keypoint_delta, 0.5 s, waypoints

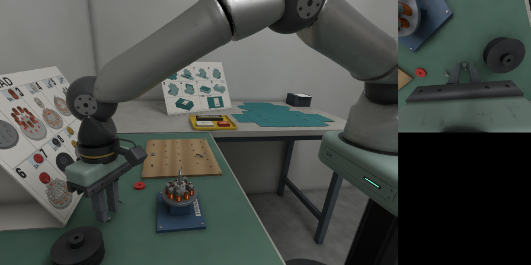R -169 307 357, 0 100 0, -38 0 -92, 20. Base. Camera 1133, 1 35 94, 100 -4 0

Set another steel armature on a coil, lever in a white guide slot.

R500508499
